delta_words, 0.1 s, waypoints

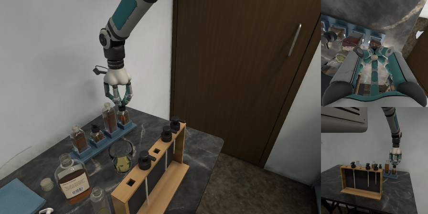R -167 376 654, 0 100 0, 97 0 25, 17, tips 0 -16 147, 16 -5 146, 9 14 148, -10 15 147, -16 -6 147. Base. Camera 518, 0 53 85, 100 0 0

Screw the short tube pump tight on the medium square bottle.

R down 1 near 1 ccw 1 close 16t500504498i498500499m498495497r500497498l504503497 B500500500
